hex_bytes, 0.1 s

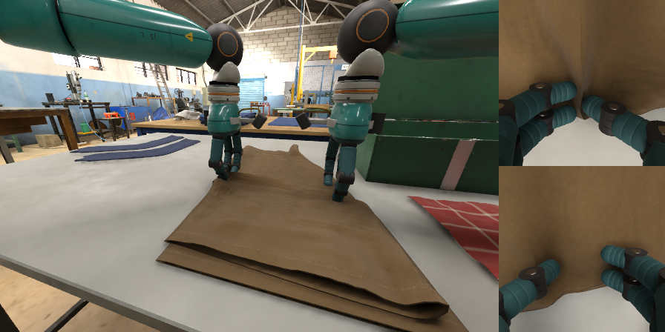R 159 148 294, 0 100 1, 31 -1 95, 35, tips 0 -28 145, 12 24 146, -12 24 146. L -51 149 362, -2 100 1, -30 0 -95, 4, tips 0 9 140, 12 -12 143, -12 -12 143. Base. Head 0 20. Camera 170, 0 34 94, 100 0 0

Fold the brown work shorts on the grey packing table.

800800800800800800B4F800800800800800800800800800800800800800800800BA1800814806800800800800800800800800800800800
